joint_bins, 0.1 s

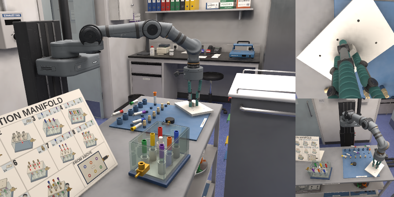R joints -7 -22 79 44 -18 66 -34, 655 267 41, 1 0 -100, 71 -70 0, 31. Torso joints 897. Base. Camera 972 -1028 509, -39 87 -31, 92 40 -3

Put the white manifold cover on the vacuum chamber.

128 128 128 128 128 128 128 18 128 128 128 128
